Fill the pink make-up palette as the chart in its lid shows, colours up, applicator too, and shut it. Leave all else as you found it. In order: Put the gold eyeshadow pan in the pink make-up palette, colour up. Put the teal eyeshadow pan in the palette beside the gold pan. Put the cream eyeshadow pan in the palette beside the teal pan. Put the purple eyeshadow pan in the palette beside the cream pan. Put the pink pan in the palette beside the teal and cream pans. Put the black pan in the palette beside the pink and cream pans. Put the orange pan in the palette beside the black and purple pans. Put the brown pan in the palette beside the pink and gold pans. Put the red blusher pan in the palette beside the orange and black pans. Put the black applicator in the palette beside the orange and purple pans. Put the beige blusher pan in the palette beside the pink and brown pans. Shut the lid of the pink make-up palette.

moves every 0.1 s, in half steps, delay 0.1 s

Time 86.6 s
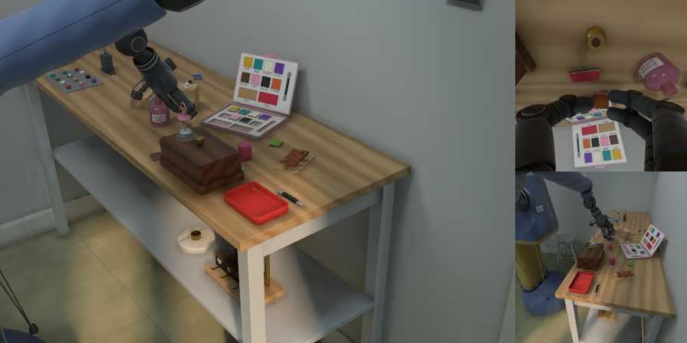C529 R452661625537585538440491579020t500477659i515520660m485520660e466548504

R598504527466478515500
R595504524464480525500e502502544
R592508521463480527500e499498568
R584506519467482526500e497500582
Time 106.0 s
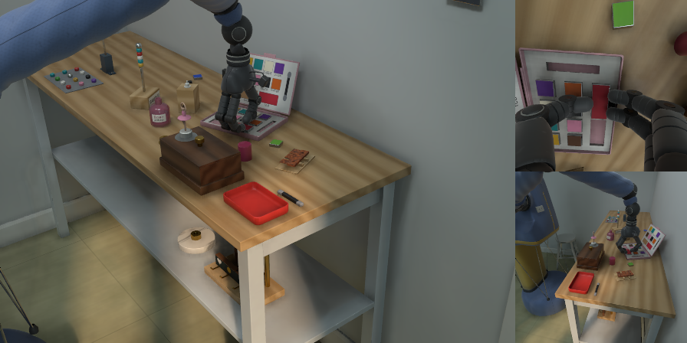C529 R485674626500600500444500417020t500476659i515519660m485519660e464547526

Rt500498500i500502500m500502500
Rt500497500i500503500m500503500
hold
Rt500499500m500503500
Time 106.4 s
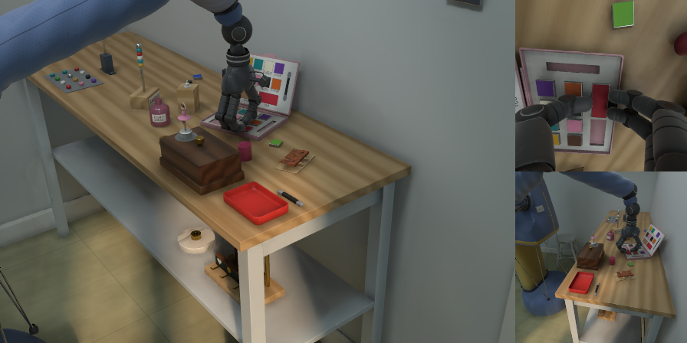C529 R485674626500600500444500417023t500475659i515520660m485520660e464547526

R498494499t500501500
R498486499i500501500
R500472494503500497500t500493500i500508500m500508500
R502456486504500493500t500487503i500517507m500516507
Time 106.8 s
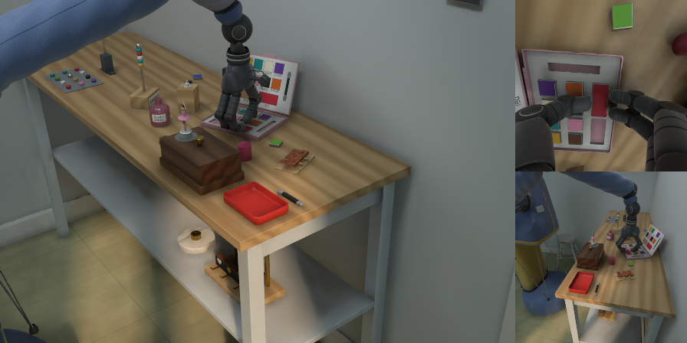C529 R485673626500600500444500417026t500475659i515522660m485523660e464547526

R508444471509502484500t500484511i500520516m500519516
R515438455514504475500t500482517i500516515m500516515e504494403
R524440434518506466500e504504372
R529446421523508459500i500506504m500506504e496504357
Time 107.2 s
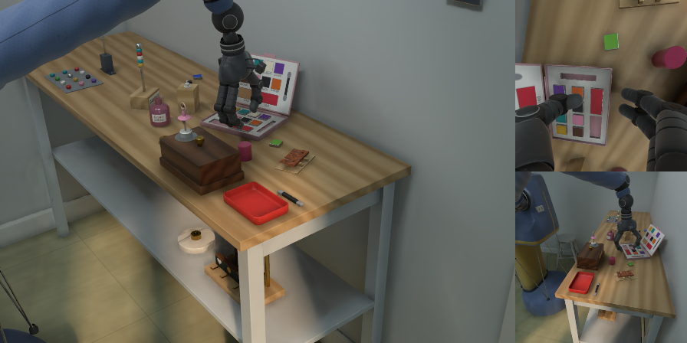C529 R488662618514599508443515419066t500455672i515544675m485544675e463543512

R531450415525508457500t500497502e487504354
R531456409525508457500t500499500i500503502m500503502e483516351
R533464401522510461500e482528355
R534470391518514468500e478538362
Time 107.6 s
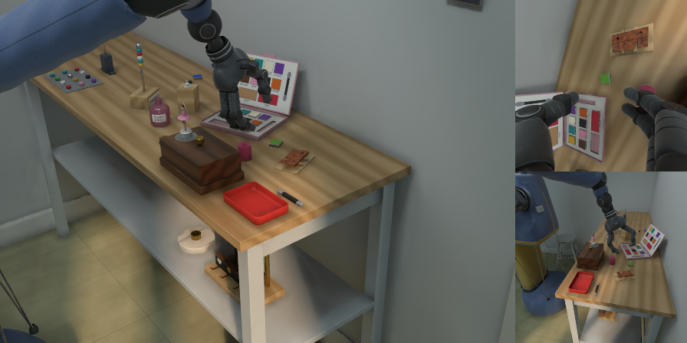C529 R496652600543587523448545427076t500450677i515548678m485548678e460544482

R537484388508516488500e485562375
R541506391499516512500e492572402
R547522397490516533500
R547526405485512544500
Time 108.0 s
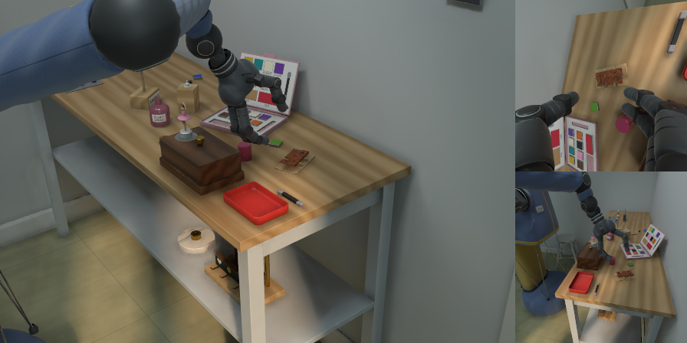C529 R505651577548585522442550435076t500450677i515548678m485548678e457554456

R543528411482508547500
R541530410480508548500e505496512
R538532415481508544500e509488528
R535528425483506537500e511492533
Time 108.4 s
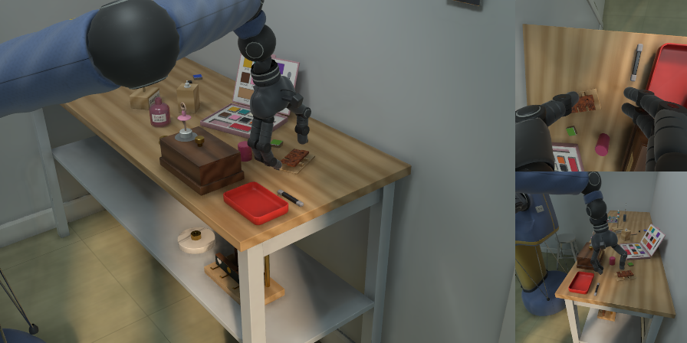C529 R514658557518598509426520436076t500450677i515548678m485548678e456559451

R527528437488504528500
R520524454491502518500
R511516470
R503510484497500503500
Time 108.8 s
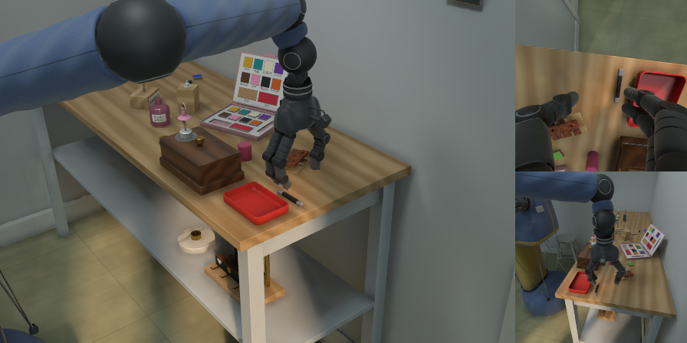C529 R519665545500600501423501437076t500450677i515548678m485548678e458558455

R500504492
R499500498
hold
hold
hold
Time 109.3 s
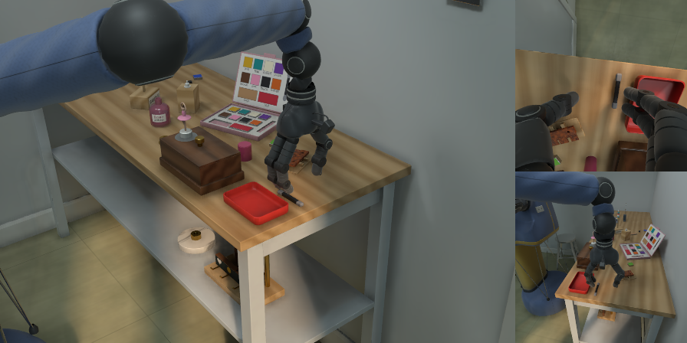C529 R519666543500600500423500437076t500450677i515548678m485548678e458559455

hold
R500506500500502500500
R502514499500506500500
R502520499
R500518500
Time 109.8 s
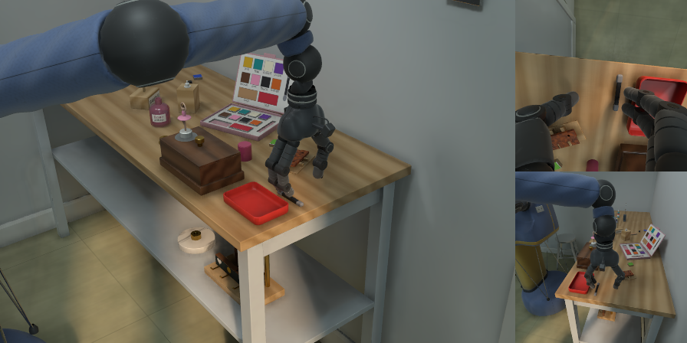C529 R520668543499600500421500439076t500450677i515548678m485548678e459560455

R498514501
R498508501
R499504502
R501500502
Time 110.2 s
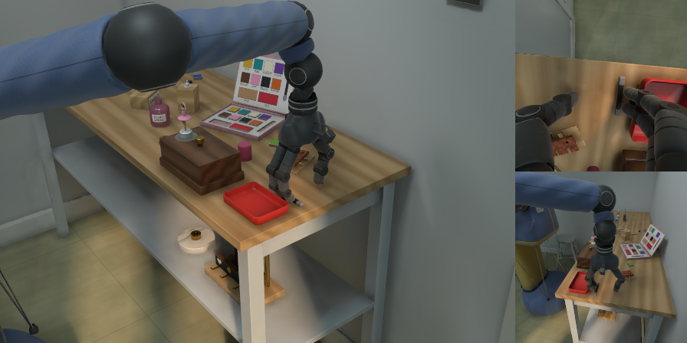C529 R520672543499600500421500439076t500450677i515548678m485548678e460562456

R505498506
R508498509
R511498512
R514498515e509496526
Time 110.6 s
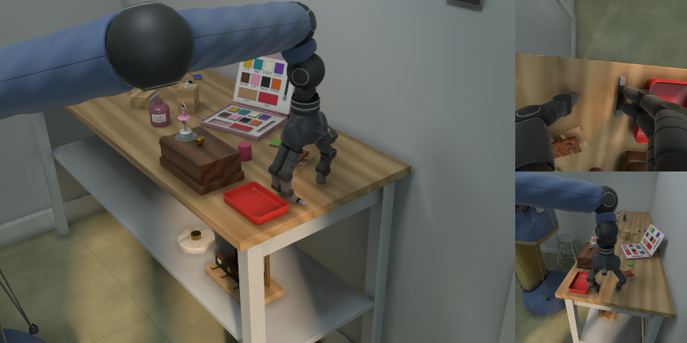C529 R522672544500600500421500439076t500450677i515548678m485548678e460562457

R514498515
R514496515
R511496512
R508496509
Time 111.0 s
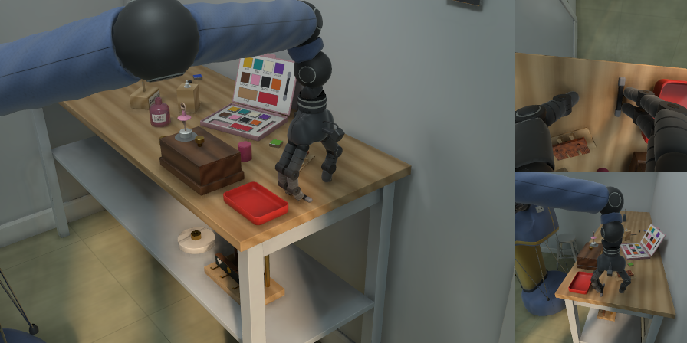C529 R525672547499600500421500439076t500450677i515548678m485548678e462561462

hold
hold
hold
R494494498
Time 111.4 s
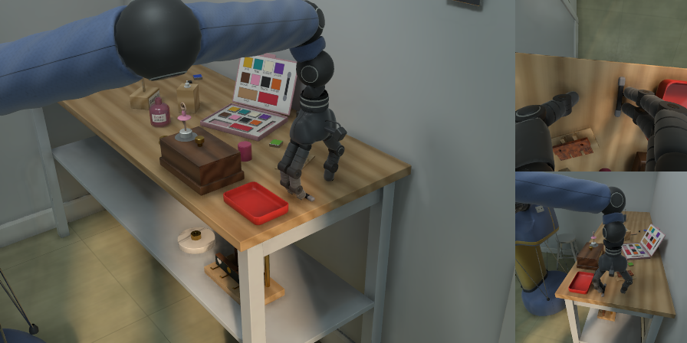C529 R526672548499600500421500439076t500450677i515548678m485548678e462561463

R493494496t500504496i500496496m500496496
R491494495t500510490i500488485m500488485
R489494495500498500500t500512485i500487483m500487483
R489494495t500512485i500489486m500489486
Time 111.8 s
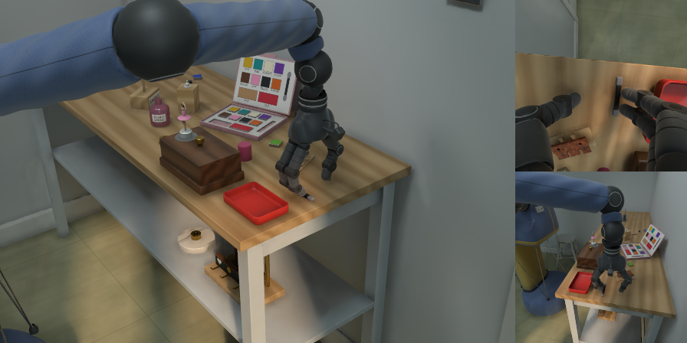C529 R525672547500600500421500438055t500459668i515537666m485537666e462561461

R490496493t500509491i500490494m500490494
R490496493i500490498m500490498
R489496495t500503499i500488500m500487500
R489496495t500503500i500488500m500488500
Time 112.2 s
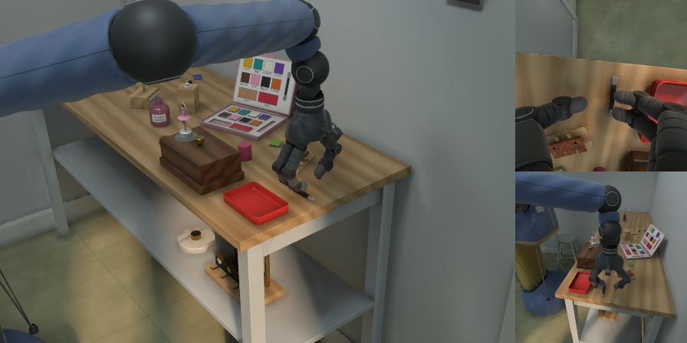C529 R524672546500600500422500438036t500468659i515527660m485527660e461561460

R489496495t500505500i500495500m500495500
R491496495t500506500i500495499m500495499
R490496497t500512500i500497500
R490498497t500501499i500498499
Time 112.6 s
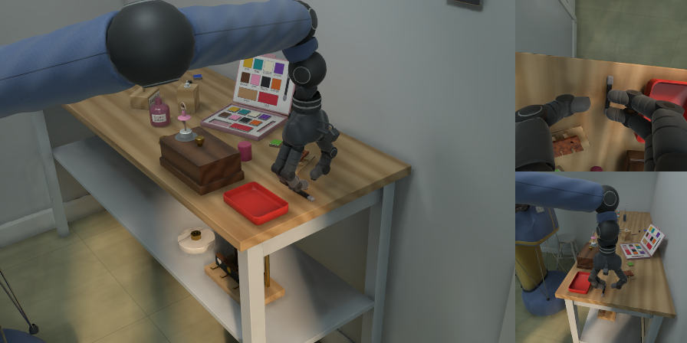C529 R522672544500600500422500438023t500473659i515519660m485519660e461561458

R491498495t500502500i500499500
R493498494t500501500
R493496496t500503500i500499500m500499500
R492498498t500504500
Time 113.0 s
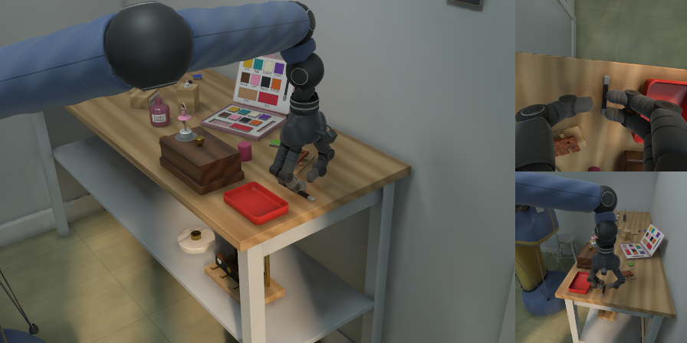C529 R521672543500600500422500438017t500477659i515517660m485517660e460562457

R492498498t500502499
R492498498t500503498i500498499m500498499
R494498498t500501500i500499500m500499500
Rt500502499i500498499m500498499
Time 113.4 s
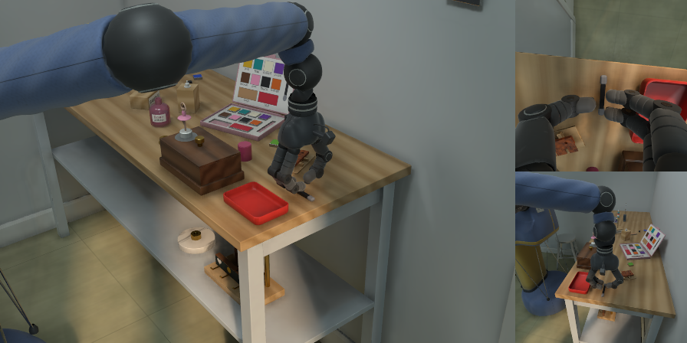C529 R520672543499600500422500438012t500481657i515516659m485516660e460562455

Rt500501501i500501501m500501501
hold
hold
Rm500501500
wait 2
R498504499
R499510498
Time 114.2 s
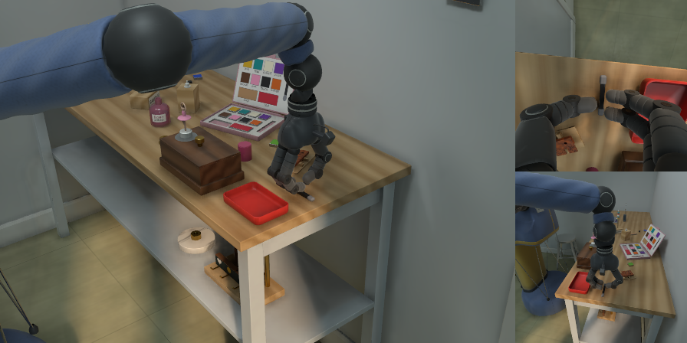C529 R520673543499600500422500438012t500482658i515516660m485516660e460563455

R499514498e503504503
R496512499t500504500i500496500m500496500
R496506501t500505500i500495500m500495500
R498502501i500495500
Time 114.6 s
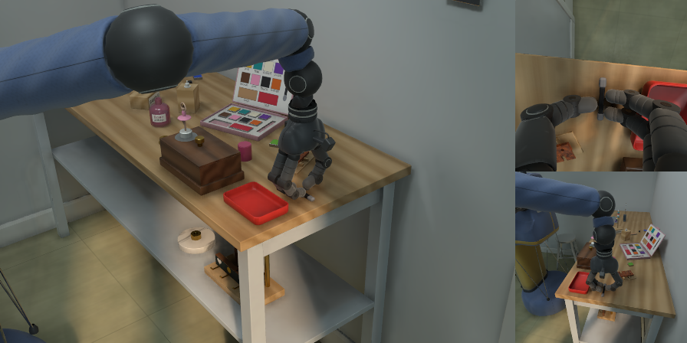C529 R520676542499600500422500438009t500484658i515515660m485515660e460563456

Rt500504500i500495500m500495500
Rt500503500i500495500m500495500
Rt500499500i500499500m500498500
Rt500501499i500499499m500499499
Rt500503497i500498498m500498498
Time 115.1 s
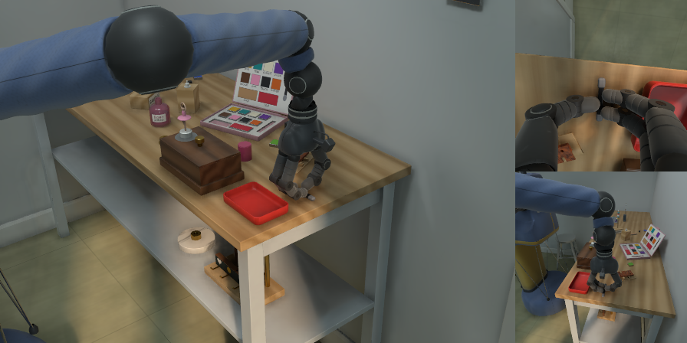C529 R520676542499600500422500438002t500486659i515510661m485510661e460563456

Rt500505497i500497498m500498498
hold
R498490501t500505497i500496498m500496498
R497484503501502498500
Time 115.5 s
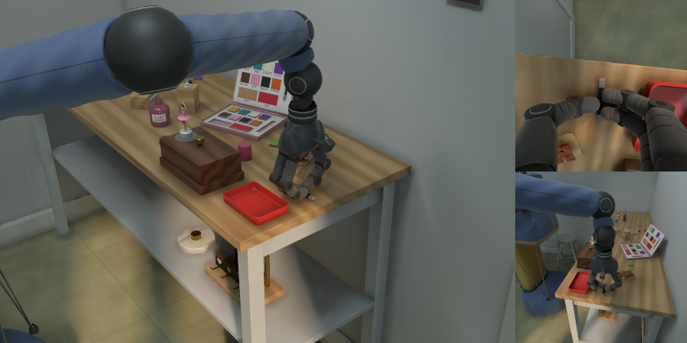C529 R520676542499600500422500438002t500486659i515511660m485511660e460563456

R496474507502504494500
R494466513503508490500
R490456528507514483500
R486452542511522476500
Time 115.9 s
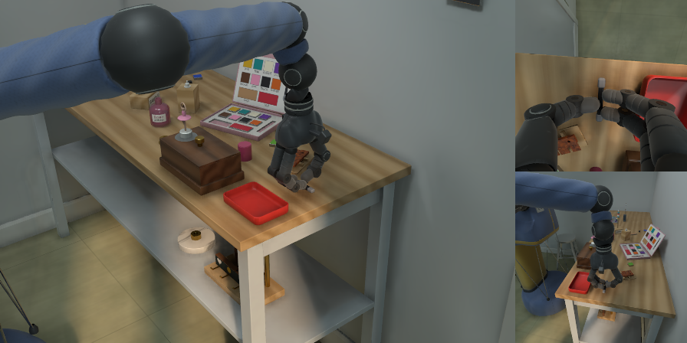C529 R520671545505600502419505442002t500486659i515510660m485511660e459562454

R483452558515528469500
R480452567521534464500e489498480
R480456575525536464500e493498488
R479460577529536465500e499500498
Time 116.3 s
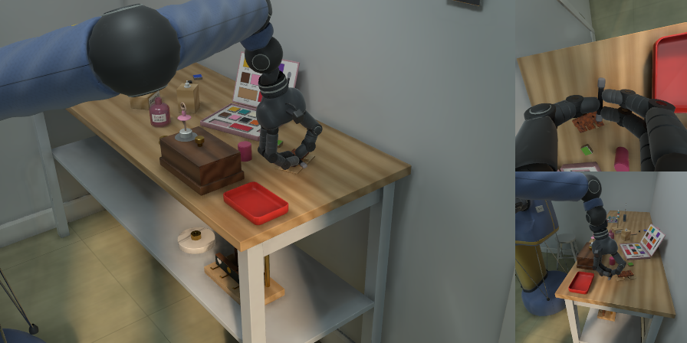C529 R517661557529595510413530462002t500486659i515510660m485511660e456561449

R480466582532534470500e505502510
R478470589535534475500e512500529
R479480598536534485500e520496552
R477492606534534498500e526494568
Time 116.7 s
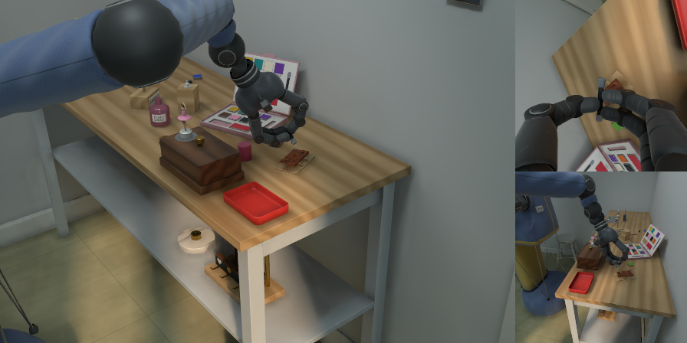C529 R514655578552583521416554498002t500486659i515510660m485511660e459558456

R476502610528532512500e530490590
R475510607519532527500e530488603
R476514601510532536500e526484616
R477518591502532542500
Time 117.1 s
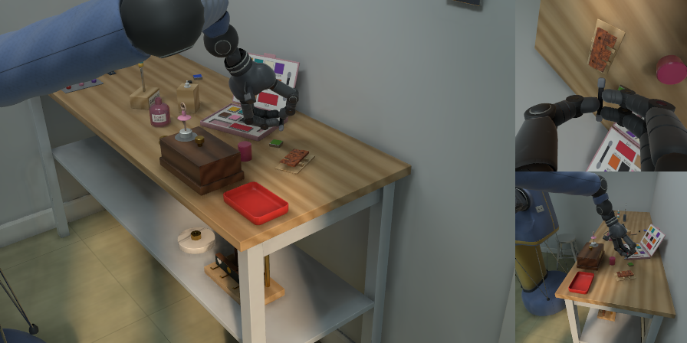C529 R510656598547586522412542524002t500486659i515511660m485511660e463555472

R478520587495532546500
R481522584491530545500
R484524577490528541500
R485526566489524536500e509520619
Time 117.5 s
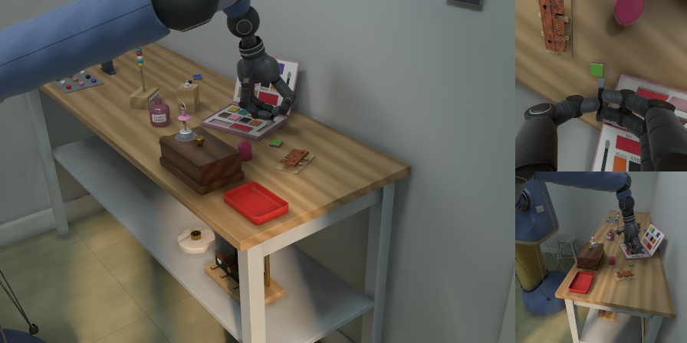C529 R506662616521597510411515543002t500486659i515510660m485511660e468554500

R484524554490520528500e498504608
R487522544490516520500e491494595
R489518530494510513500e495502567
R492516521496506507500
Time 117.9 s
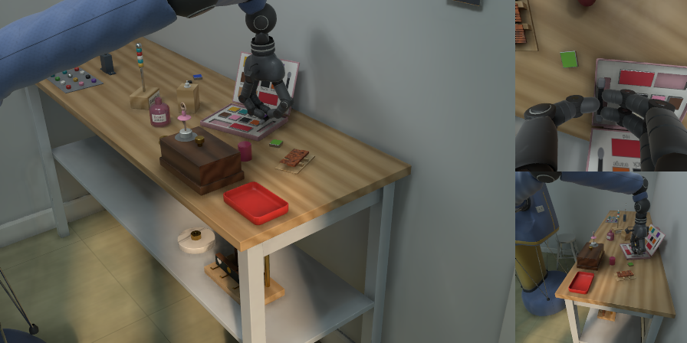C529 R502668627502600501417501556002t500486659i515510660m485511660e467555525

R495512509499502504500
R496506505499500502500
hold
R496498501
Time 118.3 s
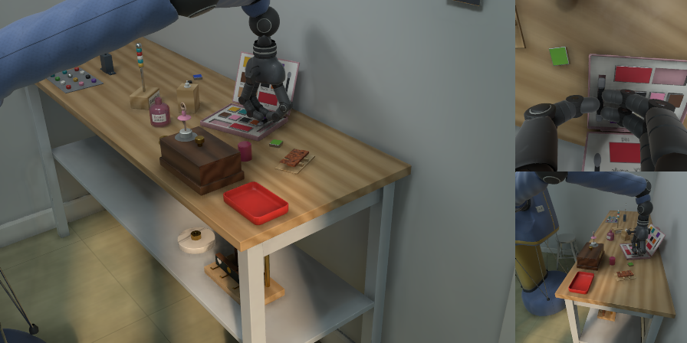C529 R502670628500600500417500556002t500486659i515510660m485511660e467556528

hold
hold
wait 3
R498506499
R497514497500502500500
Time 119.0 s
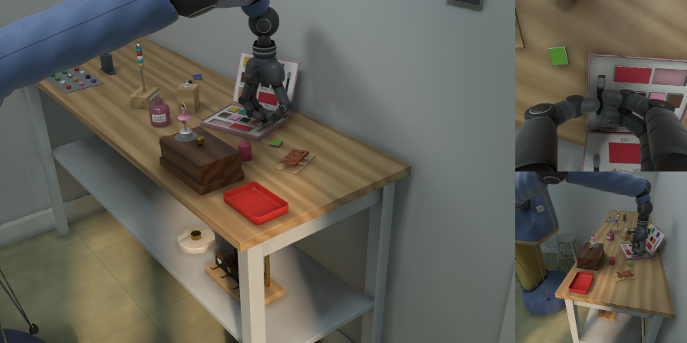C529 R502670628500600500417500556002t500486659i515510660m485511660e467556528

R497514497
R498506499
R498504501
hold
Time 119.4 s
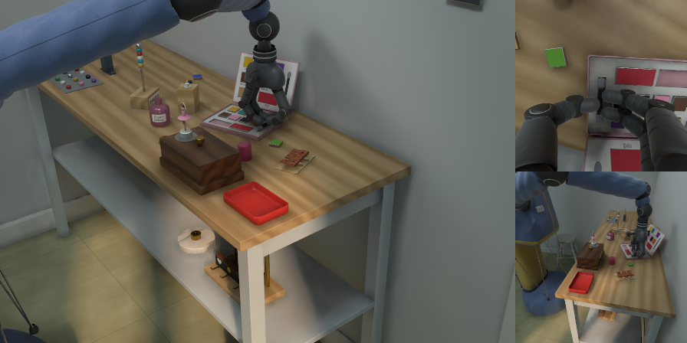C529 R502673628500600500418500557002t500486659i515510660m485511660e468558528

R498502501
hold
R498500499
hold
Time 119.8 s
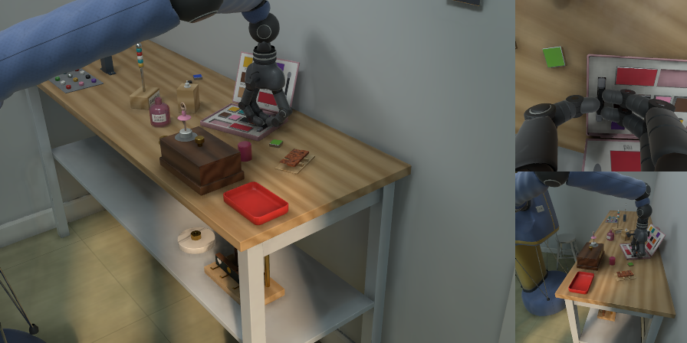C529 R502674628500600500418500557002t500486658i515511661m485511660e468558528

hold
hold
R496500501500498500500t500504498i500497498m500497498
Rt500501499i500499499m500499499
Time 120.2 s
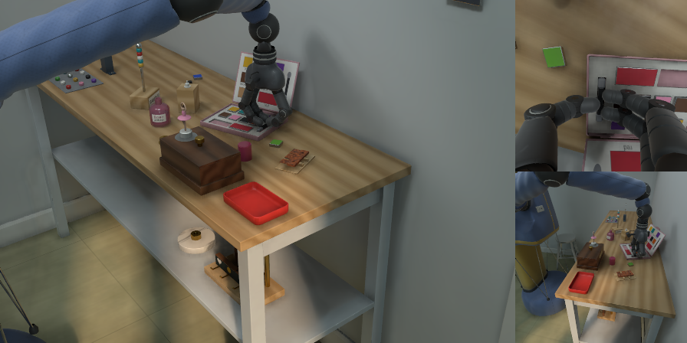C529 R502674628500600500418500557002t500486658i515511661m485511660e468559528

Rt500499500i500501500m500501500
Rt500498500i500502500m500502500
R498496499t500496500i500504500m500504500
Ri500505500m500505500
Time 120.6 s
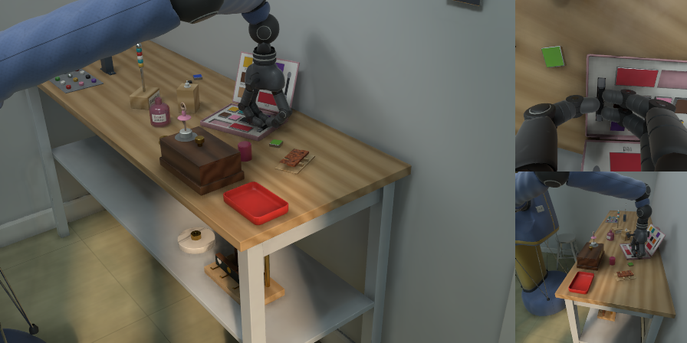C529 R502675628500600500417500556003t500486658i515511661m485511660e468559528

Rt500498500
hold
R495492503501500498500t500496501i500504500m500504500
R489470509506500493500t500488501i500509500m500509500
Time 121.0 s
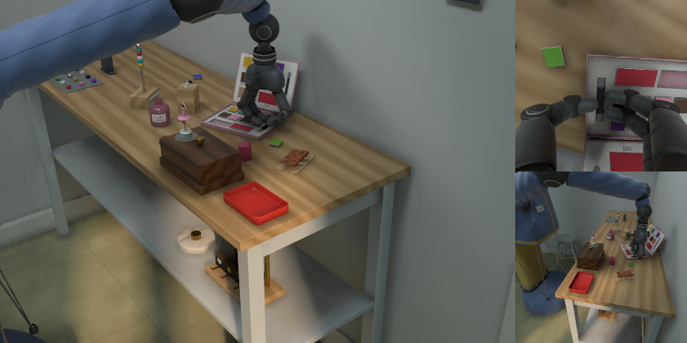C529 R502674628500600500417500556011t500483658i515516661m485516660e468559528

R478446518512500487500t500490501
R464436531521500477500t500494500e495472453
R452438544527498471500e495476446
R440444555533498466500e498484451
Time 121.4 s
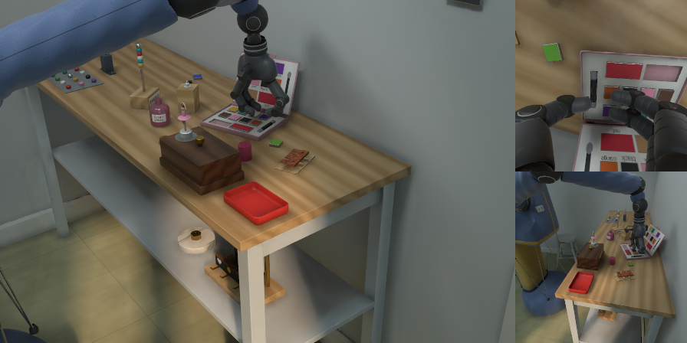C529 R498666632509599509418503556028t500473659i515524661m485524660e467554521

R435448564537498465500e499492460
R429454571537498465500e499494481
R425458578534498468500e498498506
R423468590528494477500e497500539
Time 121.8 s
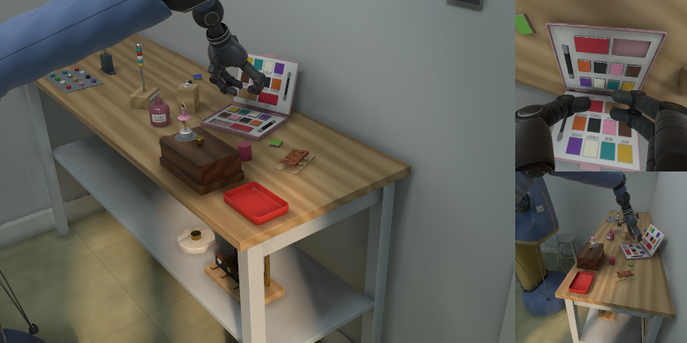C529 R486655646533589532418510557029t500473659i515525661m485525660e466550515

R423480598516490488500e493498567
R422498602497488503500e485496600
R423514598480488517500e476496624
R427528591467490526500
